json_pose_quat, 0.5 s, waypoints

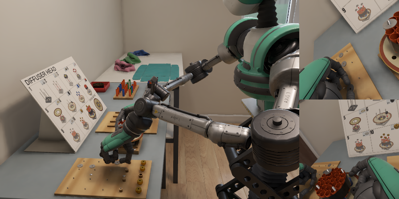R 526 91 879, 2 86 -50, 100 -2 2, 46, tips 18 5 124, 15 88 126, 6 44 74, -10 40 66, -21 39 59. L 538 258 839, 0 0 -100, -100 3 0, 5, tips 18 -32 107, 19 -60 108, 6 -44 67, -10 -41 60, -21 -40 54. Base. Camera 375 927 1296, 8 -94 -34, -100 -8 -2
{"right": {"position": [0.526, 0.091, 0.879], "rotation": [0.344, -0.615, -0.612, -0.360], "gripper": 0.046, "thumb": [0.018, 0.005, 0.124], "index": [0.015, 0.088, 0.126], "middle": [0.006, 0.044, 0.074], "ring": [-0.010, 0.040, 0.066], "little": [-0.021, 0.039, 0.059]}, "left": {"position": [0.538, 0.258, 0.839], "rotation": [0.001, 0.698, -0.717, 0.001], "gripper": 0.005, "thumb": [0.018, -0.032, 0.107], "index": [0.019, -0.060, 0.108], "middle": [0.006, -0.044, 0.067], "ring": [-0.010, -0.041, 0.060], "little": [-0.021, -0.040, 0.054]}, "base": [0.000, 0.000, 0.000]}

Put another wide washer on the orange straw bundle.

{"right": {"position": [0.526, 0.091, 0.874], "rotation": [0.345, -0.618, -0.611, -0.355], "gripper": 0.045, "thumb": [0.017, 0.006, 0.123], "index": [0.014, 0.087, 0.125]}, "left": {"position": [0.534, 0.238, 0.921], "rotation": [0.005, 0.669, -0.743, 0.001], "gripper": 0.001, "thumb": [0.018, -0.034, 0.105], "index": [0.019, -0.057, 0.106], "middle": [0.006, -0.044, 0.068]}}
